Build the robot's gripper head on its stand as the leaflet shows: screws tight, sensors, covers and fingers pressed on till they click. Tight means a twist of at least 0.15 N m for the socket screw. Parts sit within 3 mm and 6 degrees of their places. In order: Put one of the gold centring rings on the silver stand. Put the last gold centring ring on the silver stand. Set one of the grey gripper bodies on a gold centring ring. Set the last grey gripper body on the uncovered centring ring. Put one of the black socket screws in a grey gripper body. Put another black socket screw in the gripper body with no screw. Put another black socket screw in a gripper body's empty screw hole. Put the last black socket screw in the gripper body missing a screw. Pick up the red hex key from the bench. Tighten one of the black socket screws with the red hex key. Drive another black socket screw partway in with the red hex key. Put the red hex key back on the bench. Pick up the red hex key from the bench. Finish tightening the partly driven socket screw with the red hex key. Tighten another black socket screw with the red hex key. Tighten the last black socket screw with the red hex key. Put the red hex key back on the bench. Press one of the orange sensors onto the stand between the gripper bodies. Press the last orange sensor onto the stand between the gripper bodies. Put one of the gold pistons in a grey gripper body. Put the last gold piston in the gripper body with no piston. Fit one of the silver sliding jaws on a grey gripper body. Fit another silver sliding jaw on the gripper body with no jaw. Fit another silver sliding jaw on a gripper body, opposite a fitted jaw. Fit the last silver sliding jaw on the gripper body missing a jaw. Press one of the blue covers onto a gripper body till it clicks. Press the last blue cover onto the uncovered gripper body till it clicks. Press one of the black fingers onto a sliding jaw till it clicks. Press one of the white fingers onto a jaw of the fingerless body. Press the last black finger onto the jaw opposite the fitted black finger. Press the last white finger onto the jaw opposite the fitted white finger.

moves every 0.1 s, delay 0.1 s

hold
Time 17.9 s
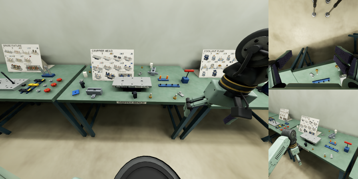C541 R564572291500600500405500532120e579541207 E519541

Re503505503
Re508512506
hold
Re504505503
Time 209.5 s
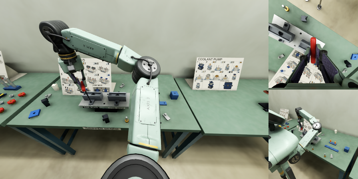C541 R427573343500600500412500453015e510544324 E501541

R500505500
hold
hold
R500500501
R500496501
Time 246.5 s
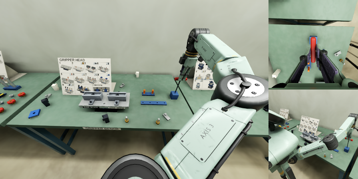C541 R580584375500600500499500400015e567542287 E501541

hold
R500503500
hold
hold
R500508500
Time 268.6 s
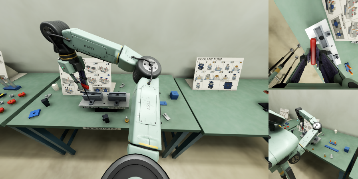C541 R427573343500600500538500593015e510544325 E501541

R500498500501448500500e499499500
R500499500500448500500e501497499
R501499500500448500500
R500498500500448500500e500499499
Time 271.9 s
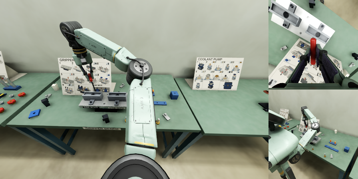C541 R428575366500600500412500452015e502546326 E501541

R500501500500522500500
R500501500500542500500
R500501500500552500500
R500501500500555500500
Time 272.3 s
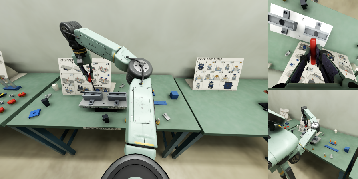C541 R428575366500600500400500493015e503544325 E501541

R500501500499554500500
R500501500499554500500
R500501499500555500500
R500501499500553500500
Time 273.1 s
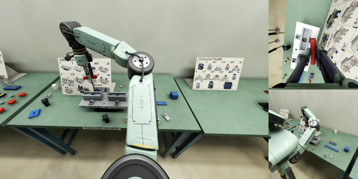C541 R428575366500600501497499600015e504537322 E501541

R500500500499555500500
R500500500499553500500e498499500
R499500499499554500500
R499500499499554500500e498502501
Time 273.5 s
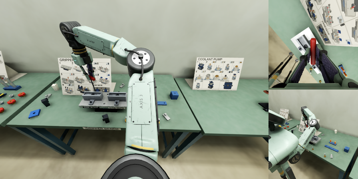C541 R428575366500600501571500571015e504535321 E501541

R500500499499554500500e499503502
R500500500499555500500
R500500500499554500500e499502501
R500500500499555500500
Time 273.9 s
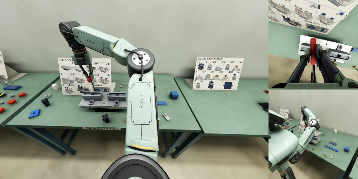C541 R428575366500600501600500508015e504535321 E501541

R500500500499554500500e499497498
R500500500500555500500e500502501
R500500500500555500500
R500500500499553500500
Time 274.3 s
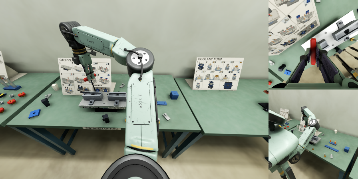C541 R428575366500600501574500433015e503536321 E501541

R500500500499554500500
R500500500500553500500e499493496
R500500500500540500500
R500499500500525500500
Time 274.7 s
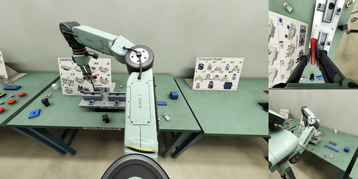C541 R428575366500600500504500400015e503533320 E501541

R500496500500512500500
R500493500500500500500
R500494500500478500500
R500498500500457500500
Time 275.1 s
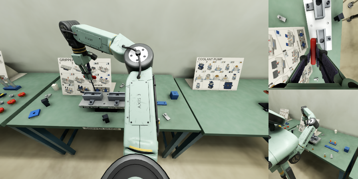C541 R428574366500600500483500401015e502531319 E501541

R500500500500446500500
R500500499500445500500
R500500499500445500500
R500500500500445500500
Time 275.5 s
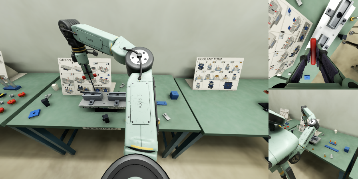C541 R428573366500600500552500415015e503535321 E501541

R499500500500445500500
R500500500500445500500
R500500500500444500500
R500500500500444500500
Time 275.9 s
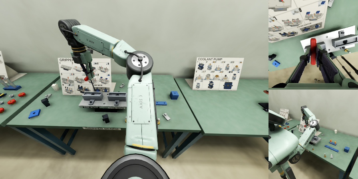C541 R428573366500600500598500479015e503539323 E501541

R500500500500446500500
R500500499500446500500
R501500500500445500500
R501499500500445500500
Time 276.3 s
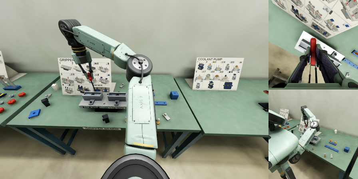C541 R428574366500600500581500558015e502542325 E501541

R500500500500444500500
R500500500500445500500
R500500500500444500500
R500500500500444500500
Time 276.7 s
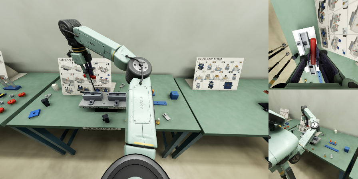C541 R428573366500600500514500599015e502545326 E501541

R500500500500445500500e501498499
R500500500500444500500e502494498
R500499500500445500500
R500499501500445500500
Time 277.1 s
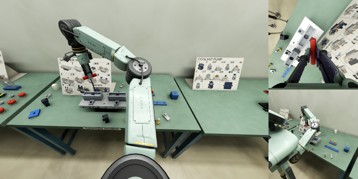C541 R428574366500600500436500577015e502545326 E501541

R500500501500445500500
R500500500500445500500e501496498
R500500500501444500500
R500499500501449500500
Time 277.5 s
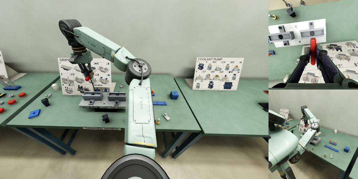C541 R428573366500600500400500496015e502545326 E501541

R500501500500467500500
R500503500500488500500
R500504500
R500505500
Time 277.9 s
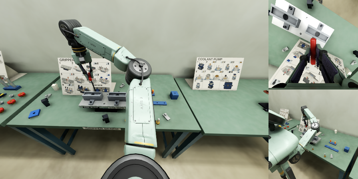C541 R428574366500600500410500457015e502547326 E501541

hold
hold
hold
R500500500500522500500
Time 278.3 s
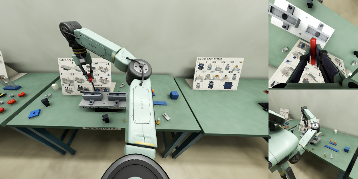C541 R428575366500600500410500457015e502547326 E501541

R500500500500544500500
R500500500500553500500
R500500500500554500500
R500500500500554500500
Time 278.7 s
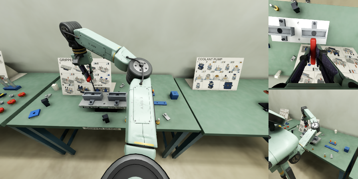C541 R428575366500600500402500517015e503545325 E501541

R500500500500554500500
R500500499500554500500
R500500499500553500500
R500500499500554500500
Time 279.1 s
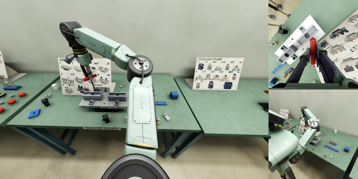C541 R428575366500600500436500577015e503542324 E501541

R500500500500553500500
R500500500500554500500
R500500500499553500500
R500500499500555500500
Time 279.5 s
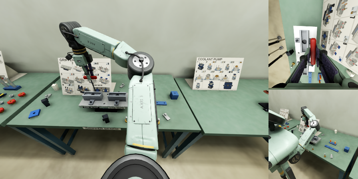C541 R428575366500600501510499600015e504539323 E501541

R500500499500553500500
R500500500500553500500e499498499
R500500500499553500500
R500500500499554500500e499500500
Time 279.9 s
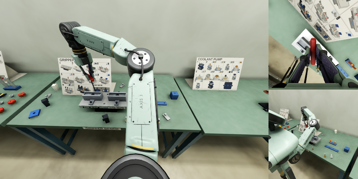C541 R428575366500600501579500562015e504536321 E501541

R500500500500554500500e500502501
R500500500500553500500
R500500500499554500500e499502501
R500500500499554500500
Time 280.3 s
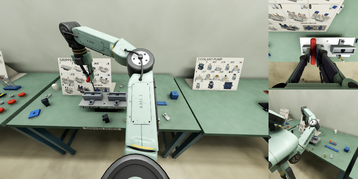C541 R428576366500600501597500476015e503536321 E501541

R500500500500553500500e499499500
R500500500500554500500e500503502
R500500500500554500500
R500500500499553500500
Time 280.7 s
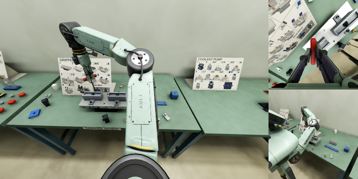C541 R428576366500600501559500419015e503536322 E501541

R500500500500552500500
R500500500500539500500
R500499500500524500500
R500496500500512500500
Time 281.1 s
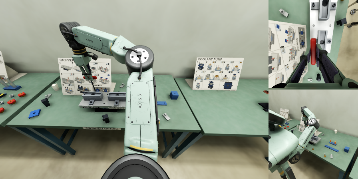C541 R428576366500600500492500400015e503533320 E501541

R500494499500500500500
R500494499500478500500
R500498500500457500500
R500500501500447500500
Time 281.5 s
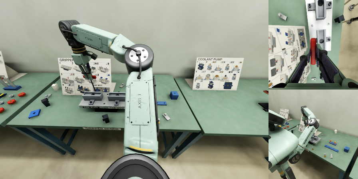C541 R428574366500600500504500400015e503533320 E501541

R500500500500445500500
R499500499500445500500e500513507
R500500499500446500500
R500500500500445500500
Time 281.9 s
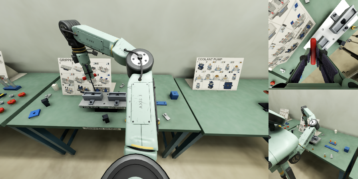C541 R428574366500600500575500434015e503538323 E501541

R500500500500444500500
R500500500500445500500
R500500500500445500500e500503501
R500499500500445500500
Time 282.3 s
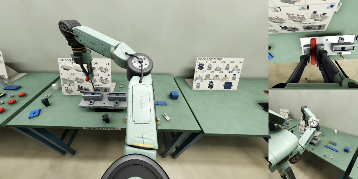C541 R428574366500600500600500510015e503541324 E501541

R500499500501444500500
R500500500500445500500
R501500500500446500500
R500500500500445500500
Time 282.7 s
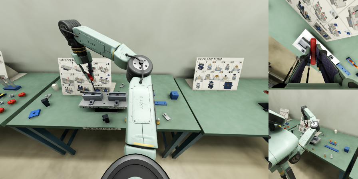C541 R428574366500600500568500574015e502543325 E501541

R500500500500445500500
R500500500500445499500
R501500500500445499500
R500500500500446500500e501497499
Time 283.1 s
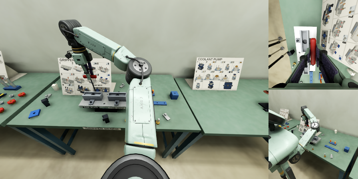C541 R428574366500600500492500600015e502546326 E501541

R500500500500446500500
R500499500500445500500
R500500500500444500500
R500500501500445500500e501496498
